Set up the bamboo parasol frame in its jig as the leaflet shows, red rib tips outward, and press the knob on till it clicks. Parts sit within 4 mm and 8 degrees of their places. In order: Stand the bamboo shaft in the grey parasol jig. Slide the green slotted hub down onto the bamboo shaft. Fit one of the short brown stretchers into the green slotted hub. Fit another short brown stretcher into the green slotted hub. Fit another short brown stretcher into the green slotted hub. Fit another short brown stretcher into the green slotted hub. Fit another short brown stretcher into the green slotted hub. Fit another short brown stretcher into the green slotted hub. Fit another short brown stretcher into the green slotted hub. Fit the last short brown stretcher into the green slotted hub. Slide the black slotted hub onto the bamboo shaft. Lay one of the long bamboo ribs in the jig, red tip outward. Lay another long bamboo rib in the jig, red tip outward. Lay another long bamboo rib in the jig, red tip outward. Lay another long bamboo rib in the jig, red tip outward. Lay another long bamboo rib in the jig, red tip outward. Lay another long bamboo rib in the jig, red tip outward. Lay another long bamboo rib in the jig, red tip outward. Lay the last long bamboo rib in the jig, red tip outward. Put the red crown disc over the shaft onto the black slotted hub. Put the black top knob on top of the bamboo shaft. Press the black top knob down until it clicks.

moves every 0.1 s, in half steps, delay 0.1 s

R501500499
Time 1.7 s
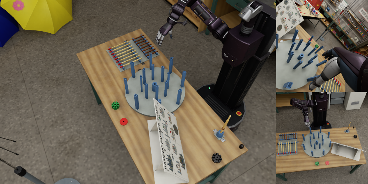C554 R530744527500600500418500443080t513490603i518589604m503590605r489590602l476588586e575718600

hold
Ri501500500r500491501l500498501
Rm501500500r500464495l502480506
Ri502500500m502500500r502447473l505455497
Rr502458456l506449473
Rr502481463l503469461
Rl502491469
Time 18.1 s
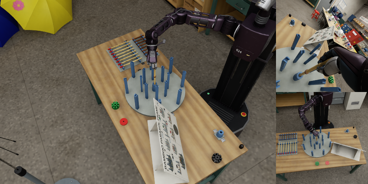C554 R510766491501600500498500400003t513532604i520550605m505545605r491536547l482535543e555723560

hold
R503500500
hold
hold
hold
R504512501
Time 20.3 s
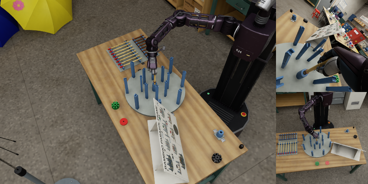C554 R510780492500600500498500400003t514531604i520550605m505544605r491536547l482535543e555728561

Rt500496500i500504500m500505500
Rt500492500i500508500m500513500r500500501l500500501
Ri500507500r500499504l500498504
Ri500502500m500507500r500499503l500499503
Rr500499505l501498504
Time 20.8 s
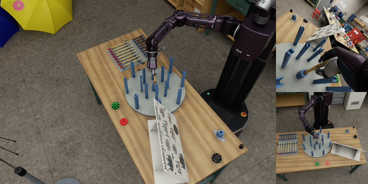C554 R510780492500600500498500400020t513524604i520558605m505555605r491535549l481535544e555728561

Rr500499504l500500502
Rr500499504
Rr500500502l500500501
hold
Rr500500501l501500501
R503496500l501500501
R503480500
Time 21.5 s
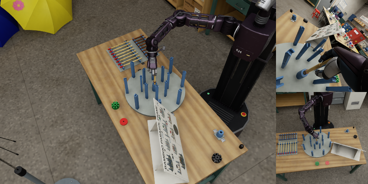C554 R510780492500600500498500400022t513522604i520557605m505557605r491534555l482533548e555728561

R503462500
R503440500l500499501
R504428499e503474503
R503426497e503472500
R503434497e503476497
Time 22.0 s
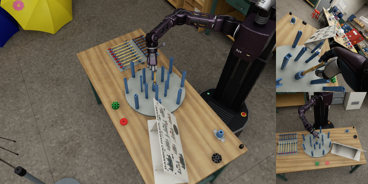C554 R510770492500600500498500400022t513522604i520557605m505557605r491534556l482533550e555724561

R501446499e503484497
R503456500e500484494
R503470500e500492497
R503480500e499492496
Re501500501
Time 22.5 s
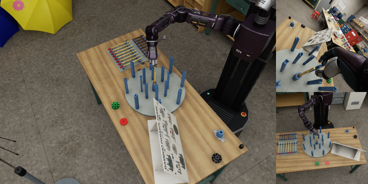C554 R511758492500600500498500400022t513522604i520557605m505557605r491534556l482533550e556720561

R501496499
hold
hold
hold
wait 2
B503496500
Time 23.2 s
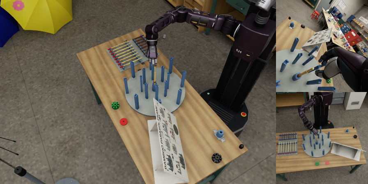C554 R510757492500600500498500400022t513522604i520557605m505557605r491534556l482533550e556720560

B510489501
R500500500 B518480501
B524472502
B530465502
B536459502
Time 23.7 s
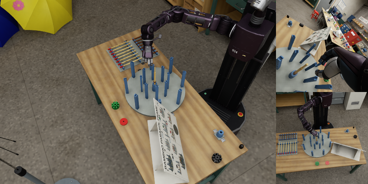C554 R501757491500600500499500400022t513522604i520557605m505557605r491534556l482533550e546720560

B540455502
B543450503
B546448503
B547446503
B547447503
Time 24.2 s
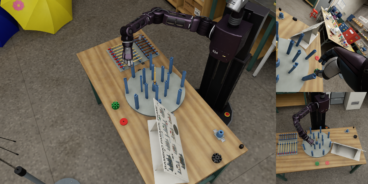C554 R470757490500600500499500400022t513522604i520557605m505557605r491534556l482533550e514720559

B545449503
B543452503
B538456503
B534461502
B528467502
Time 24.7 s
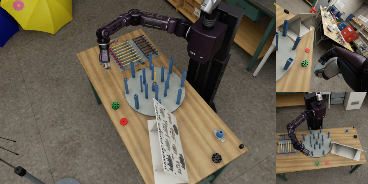C554 R435757488501600500501500400022t513522604i520557605m505557605r491534556l482533550e479719558

B522475501
B515483501
B508492500
hold
hold
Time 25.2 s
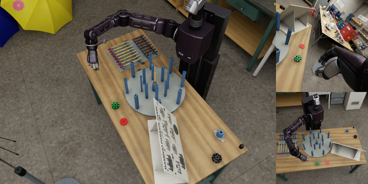C554 R420757487501600500501500400022t513522604i520557605m505557605r491534556l482533550e464719557

hold
hold
R507520490499504496500t500497500i500503500m500503500
R516540479499508490500t500485500i500515500m500515500
R526562466497512486500t500474500i500525500m500525500
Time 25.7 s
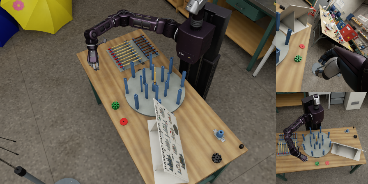C554 R421758487501600500500500400024t513521604i520558605m505558605r491534556l482533550e464720557

R530576459497516483500i500521500m500521500
R534590455496518479500
R535594453496518479500
R538596451494520477500e494532472
R538594451496520479500e494532466
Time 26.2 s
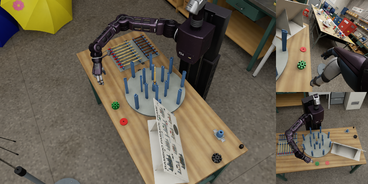C554 R428777477517598496487498401074t513496604i520583605m505583605r491534556l482533550e462727553

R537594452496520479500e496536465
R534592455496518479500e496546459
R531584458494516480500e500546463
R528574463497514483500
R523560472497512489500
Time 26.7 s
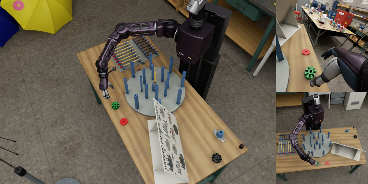C554 R437800465534593489471499404075t513495604i520583605m505583605r491534556l482533550e461736544

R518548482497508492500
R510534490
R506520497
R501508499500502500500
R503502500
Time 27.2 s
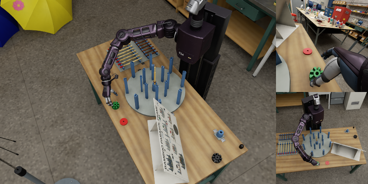C554 R440812460540591485466500406075t513495604i520583605m505583605r491534556l482533550e462744539

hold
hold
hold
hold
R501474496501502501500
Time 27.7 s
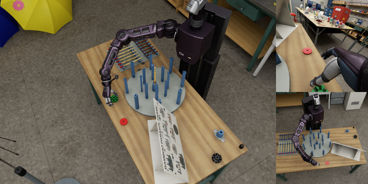C554 R440812460540590485465500406075t513495604i520583605m505583605r491534556l482533550e462744539

R500448489501506504500
R496426479503514508500e492436500
R494420469506522511500
R494426466506522511500
R496440473506518508500
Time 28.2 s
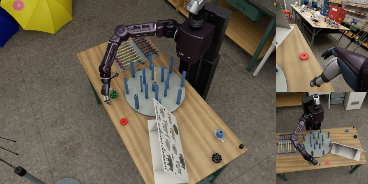C554 R439800456534593484457500410075t513495604i520583605m505583605r491534556l482533550e461733539

R497458483503512506500e501466493
R500474489501508504500e501484499
R501488496
hold
hold
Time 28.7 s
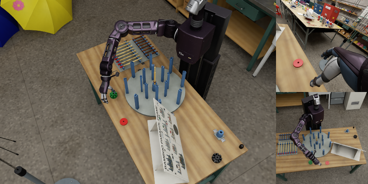C554 R438791452528594483448500415075t513495604i520583605m505583605r491534556l482533550e461724536

R503498500
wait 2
R503510517499504499500
R500524537497508497500
R497538559497512497500e500524554
R497546574497514494500
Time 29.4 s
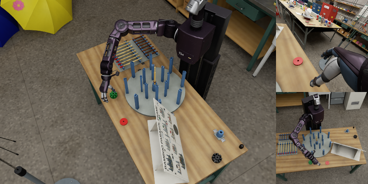C554 R437794456529594481445500416075t513495604i520583605m505583605r491534556l482533550e461725539

R497552582497516494500
R497554585494516494500
R497548576496514496500
R497542568496512496500
R498532552499510496500
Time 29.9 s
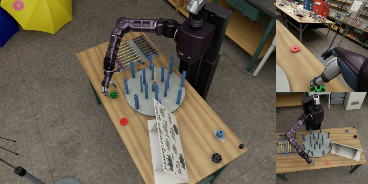C554 R436806476530592474435500424075t513495604i520583605m505583605r491534556l482533550e463732555

R501526541499508496500
R501518527499506499500
R503512517
R501504507500502500500
hold
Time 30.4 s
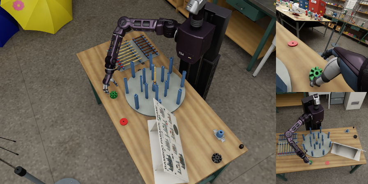C554 R435812484530591471431500428075t513495604i520583605m505583605r491534556l482533550e465735562

hold
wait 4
R504498499
hold
hold
hold
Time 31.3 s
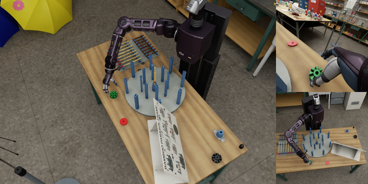C554 R435812484530591471431500428075t513495604i520583605m505583605r491534556l482533550e465735562

R503516497t500504501i500499500m500499500
R504534496500502500500t500510501i500496500m500496500r500500499l500500499
R504550496t500503500i500499500m500499500r500500499l501500500
R503552497500502500500t500508501i500496501m500496500l501500499
R504548499500502500500t499500500i500499500m500498500l500500501
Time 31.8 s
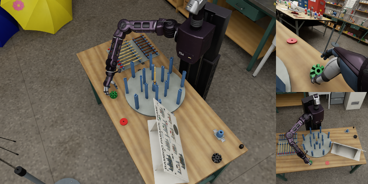C554 R435819483530591471430500429066t513501605i520580606m505581605r491534555l482533550e464739560

R503538500t500507500i500495500m500495500r500500499l500501499
R503524500t500498500i500501500m500499500r500500501l500500501
R503514500t500506500i500498500m500496500r500500499l500500499
Rt500494499i500501499m500502500r500500501l500500501
R501500499t500495499
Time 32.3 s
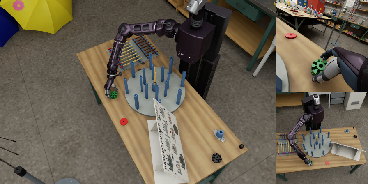C554 R436827483530591471430500429057t513506605i520577606m505576605r491534555l482533549e465746558

Ri500502500
Rt500503500i500494500m500495500
Ri500494500m500495500
Rt500504500m500495500
Rt500503500i500495500m500495500
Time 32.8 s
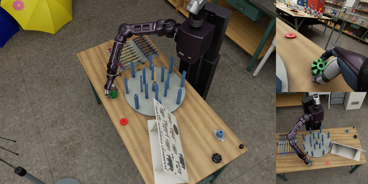C554 R435827483530591471429500429056t513504605i520573605m505574605r491534556l482533550e465746558

Rt500503500i500494500m500495500
Rt500503500m500495500
Rt500499500i501500500m500498500
Rt500506500i500498500m500498499r500500499l501500499
Rt500514499i499494500m500495499r500500497l501500498
Rt501520498i499491499m500492498
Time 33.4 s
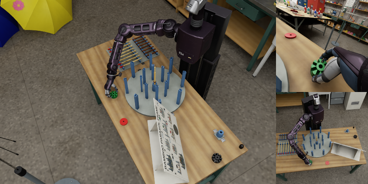C554 R435827483530591471429500429051t513505605i520569605m505569605r491534556l482533550e465746558

Rl500500498
Rt501518498i499488499m500490498r500500498l500500498
Ri499489499r500500498
Rr500500498l501501498
Rr500500498
R503494500
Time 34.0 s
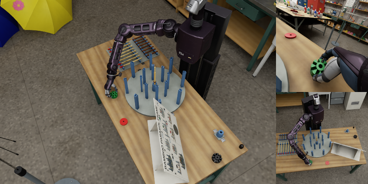C554 R435827483530591471429500429047t512508605i520568605m505568605r492534551l482534546e465746558

R503476500t502519498r500500498l500500498
R504452499
R508424500500496500500
R516408499500492500500r500501499l500501499e501440530
R524396501500486500500e510448544
